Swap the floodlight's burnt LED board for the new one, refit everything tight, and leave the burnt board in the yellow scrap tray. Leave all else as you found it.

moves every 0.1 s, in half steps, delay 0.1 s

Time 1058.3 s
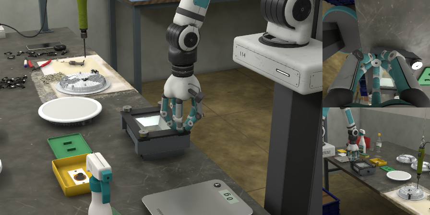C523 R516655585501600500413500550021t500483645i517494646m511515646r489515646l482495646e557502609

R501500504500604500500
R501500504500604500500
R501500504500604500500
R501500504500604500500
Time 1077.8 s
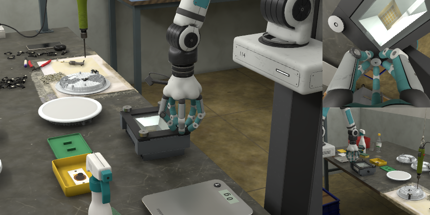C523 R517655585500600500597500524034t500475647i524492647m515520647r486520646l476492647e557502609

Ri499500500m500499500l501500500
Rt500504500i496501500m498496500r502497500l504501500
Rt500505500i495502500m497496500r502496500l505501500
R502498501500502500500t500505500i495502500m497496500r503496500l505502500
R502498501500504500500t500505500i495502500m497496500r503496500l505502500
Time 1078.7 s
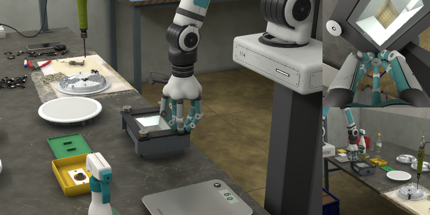C523 R517655585500600500599499511022t500480647i519494647m511515647r489515647l482495648e557502609

R500498502500600500500t500507497i490504494m494493495r504493496l510502495
R500498502500602502500t500507496i489505493m494492494r504492495l511502494
R500498502500602502500t500508496i487505493m493490494r506491494l513502493
R502498501500604500500i487505493
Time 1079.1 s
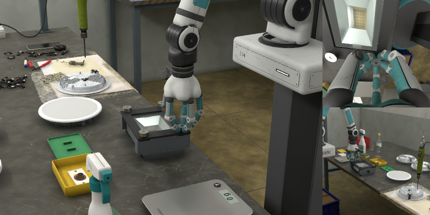C523 R516655585500600500583500444021t500481646i518494646m510515646r490515646l482495646e557502609

R503496503500604500500
R501496504500602500500
R503498503500602500500
R503498503500604500500
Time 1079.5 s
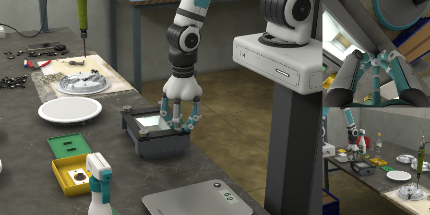C523 R516655585500600500519500402020t500481646i518494646m510515646r490515645l482494646e557502609

R503498503500602500500
R503498503500602500500
R503496503500604500500
R502496501500604500500
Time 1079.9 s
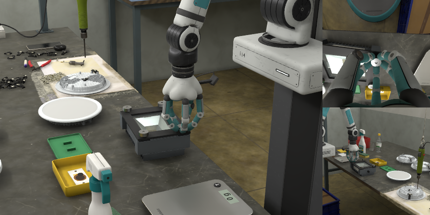C523 R516655585500600500445500417020t500482646i517494646m510515646r490515646l482494646e557502609

R502498501500602500500
R503498503500602500500
R503496503498602500500
R502498501498602500500
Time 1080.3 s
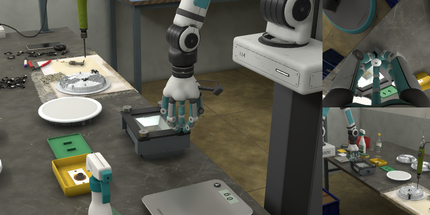C523 R516655585500600500402500480020t500482646i517494646m510515646r490515646l482495646e557502609

R502498501500604500500
R502496501500604500500
R502498501500602500500m494489493r505490494
R502498501500602500500
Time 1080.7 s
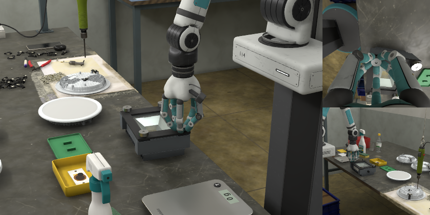C523 R516655585500600500411500546020t500482646i518494646m510515646r490515646l482495646e557502609

R502496501500602500500
R502496501500602500500
R502498501500604500500
R502498501500604500500
